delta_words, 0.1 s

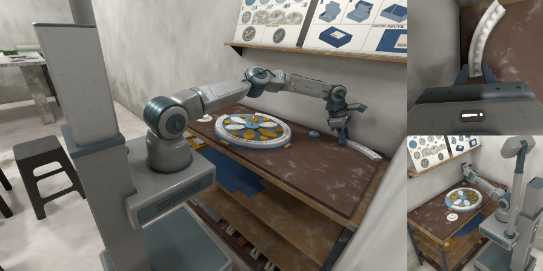R 649 422 752, 44 88 -18, -69 20 -70, 33. Base. Camera 458, 1 49 87, 100 -2 0

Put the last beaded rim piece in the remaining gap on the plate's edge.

R left 6 up 4 near 3 ccw 5 close 10 B500500500
